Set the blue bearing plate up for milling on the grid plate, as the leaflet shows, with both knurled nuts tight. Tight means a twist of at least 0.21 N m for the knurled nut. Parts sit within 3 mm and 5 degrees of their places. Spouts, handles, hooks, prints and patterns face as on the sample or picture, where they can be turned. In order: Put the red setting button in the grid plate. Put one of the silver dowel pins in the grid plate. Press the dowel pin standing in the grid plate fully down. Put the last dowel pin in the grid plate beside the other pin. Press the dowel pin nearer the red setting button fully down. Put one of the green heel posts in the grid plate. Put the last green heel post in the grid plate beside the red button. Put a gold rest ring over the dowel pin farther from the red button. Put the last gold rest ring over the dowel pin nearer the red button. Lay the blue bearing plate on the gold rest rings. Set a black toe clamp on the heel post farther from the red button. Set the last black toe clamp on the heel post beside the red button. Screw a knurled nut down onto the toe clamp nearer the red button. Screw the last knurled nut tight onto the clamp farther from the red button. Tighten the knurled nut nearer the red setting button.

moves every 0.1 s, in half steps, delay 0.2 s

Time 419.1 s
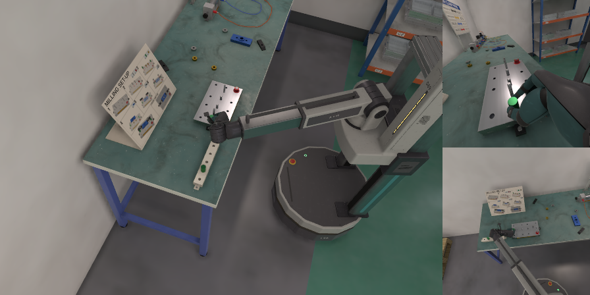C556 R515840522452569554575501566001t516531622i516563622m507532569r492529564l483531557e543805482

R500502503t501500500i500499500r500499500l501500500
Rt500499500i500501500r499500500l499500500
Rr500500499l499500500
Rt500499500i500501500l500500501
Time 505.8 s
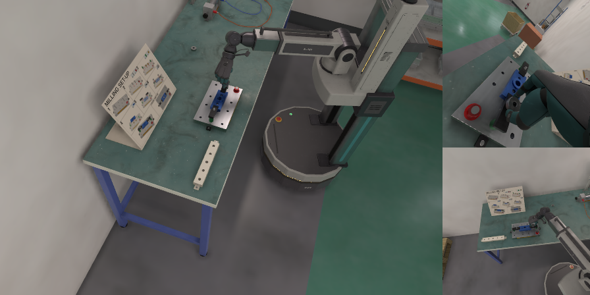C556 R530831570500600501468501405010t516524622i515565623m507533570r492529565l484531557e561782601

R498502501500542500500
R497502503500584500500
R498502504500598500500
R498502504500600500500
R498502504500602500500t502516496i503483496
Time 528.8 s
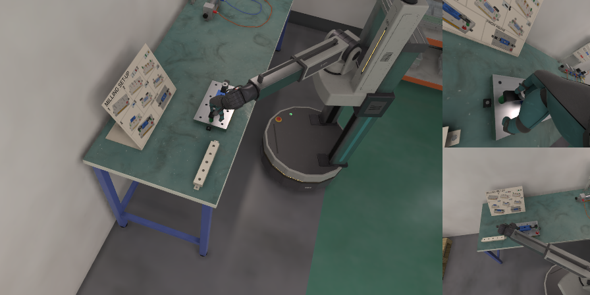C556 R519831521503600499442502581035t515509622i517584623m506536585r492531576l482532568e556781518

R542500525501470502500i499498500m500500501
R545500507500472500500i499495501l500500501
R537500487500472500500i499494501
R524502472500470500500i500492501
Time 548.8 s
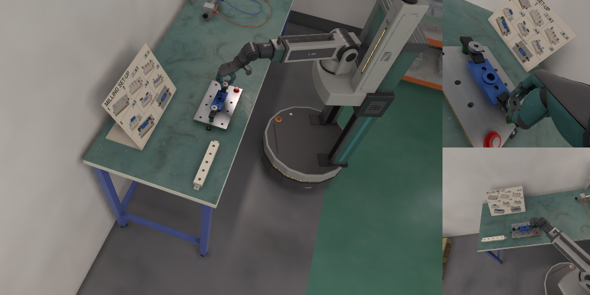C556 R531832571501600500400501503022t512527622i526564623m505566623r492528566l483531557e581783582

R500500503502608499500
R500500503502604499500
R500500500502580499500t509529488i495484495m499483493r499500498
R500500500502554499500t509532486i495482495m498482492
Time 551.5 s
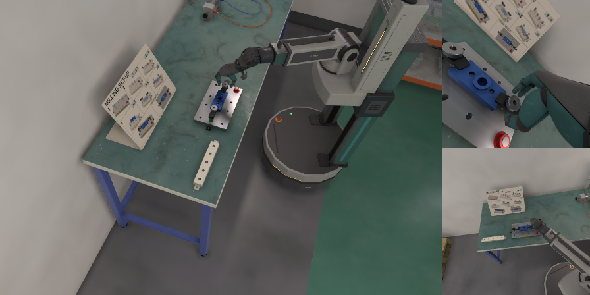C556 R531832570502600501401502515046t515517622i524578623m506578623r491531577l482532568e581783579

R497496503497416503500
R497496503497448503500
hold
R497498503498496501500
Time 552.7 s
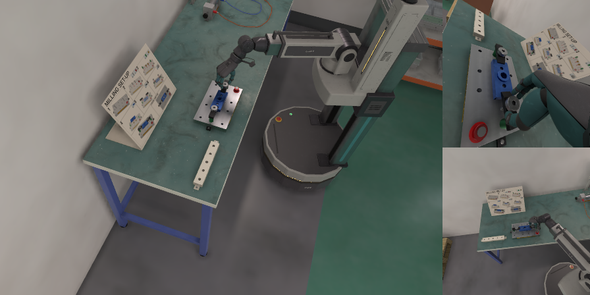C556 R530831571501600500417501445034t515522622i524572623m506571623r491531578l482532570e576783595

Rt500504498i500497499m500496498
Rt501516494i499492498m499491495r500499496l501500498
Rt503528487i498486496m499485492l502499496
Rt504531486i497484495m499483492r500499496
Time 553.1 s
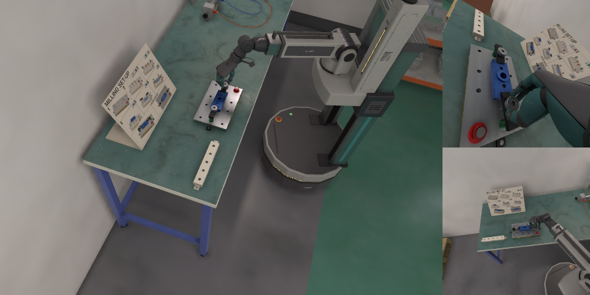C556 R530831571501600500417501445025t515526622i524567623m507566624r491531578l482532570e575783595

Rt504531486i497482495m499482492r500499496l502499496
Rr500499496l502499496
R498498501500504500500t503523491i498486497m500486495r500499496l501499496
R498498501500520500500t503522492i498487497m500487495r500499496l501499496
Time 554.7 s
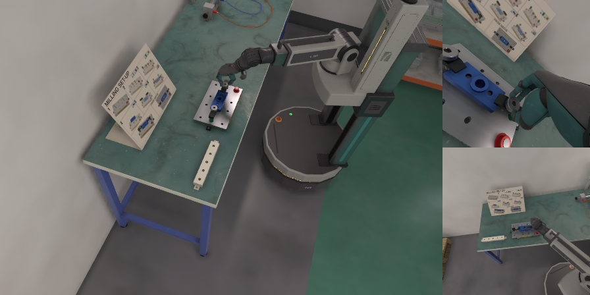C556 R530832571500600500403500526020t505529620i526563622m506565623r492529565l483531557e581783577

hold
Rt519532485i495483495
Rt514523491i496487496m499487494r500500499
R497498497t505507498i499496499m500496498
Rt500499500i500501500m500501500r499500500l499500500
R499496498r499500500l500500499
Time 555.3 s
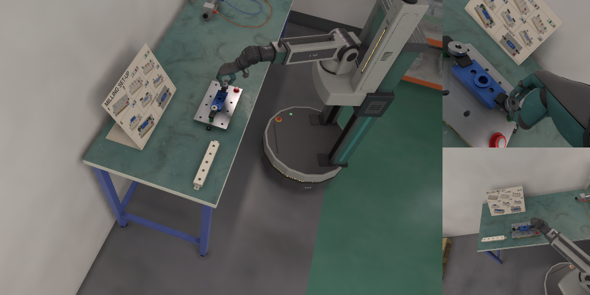C556 R530832571500600500401500515021t509528621i526564623m506565623r492529564l483531556e582783580

Rt501500500i500501500m500501500r500500499l501500500
Rt502500500i500501500r501500500l501500500
R499494498t502498500i500503500m500502500
R498486501t504494500i499507500m500506499r500500503l500500506
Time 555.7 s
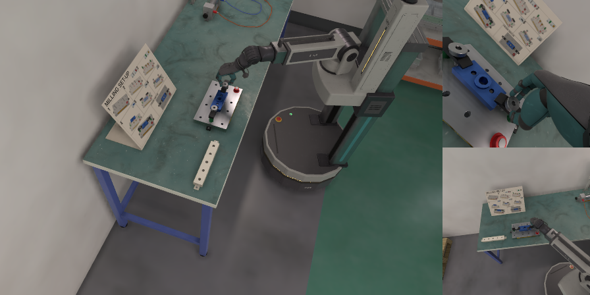C556 R530831571500600500401500515026t507526621i526566623m506568624r492529564l483531556e581783579

R498478501t506490500i499511500m500510499r499501507l500500505
R498462501t505490500i498513500m500511499r499500505l499501509
R501448504t503490501i498513500m500510500r499500503l500500505
R511438507t502491501i499512500m500510500r499501503l500500506
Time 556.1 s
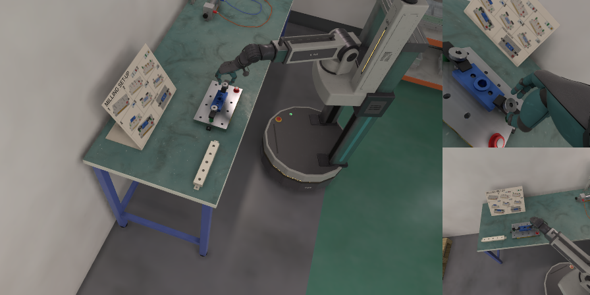C556 R530827570500600500401500516041t512519621i526575623m506576623r492529569l483531560e581781579

R523434509t501490500i499511499m500510500r500501503l500500505
R536436511t501489500i500511499m500511500r500501503
R537448513t500491500m500508500r500501503
R523472509i500503499r499501503l501501502
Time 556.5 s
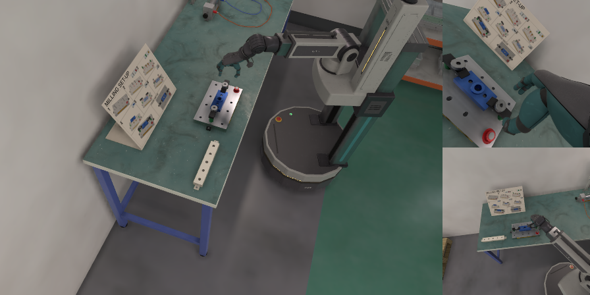C556 R534813572500600500401500516067t515507622i524590622m507588623r492530574l482531567e584770580

Rt500498500l501501502
Ri500499500
Rl500501502
hold
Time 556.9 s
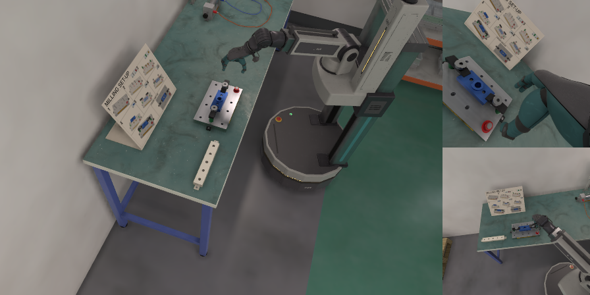C556 R539808573500600500401500516079t515500622i524595621m507595623r491531578l482531569e589764581

hold
hold
hold
hold
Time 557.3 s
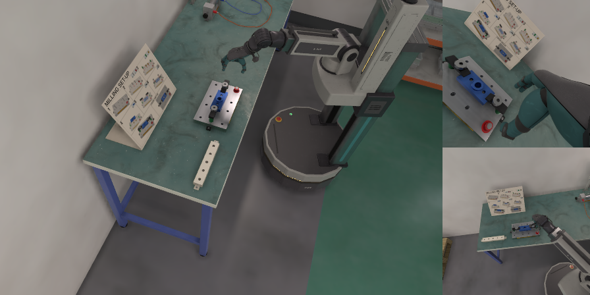C556 R539808573500600500401500516079t515500622i524594622m507595623r491531578l482532570e589764581

hold
hold
hold
hold
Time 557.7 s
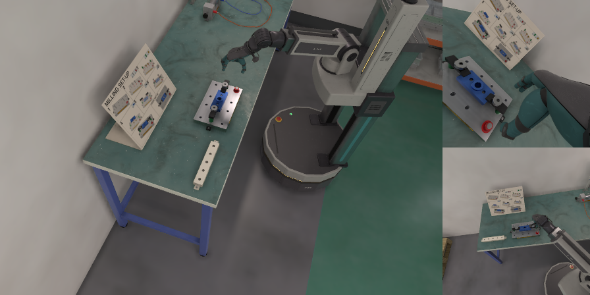C556 R539808573500600500401500516079t515500622i524594622m507595623r491532578l482532570e589764581

done
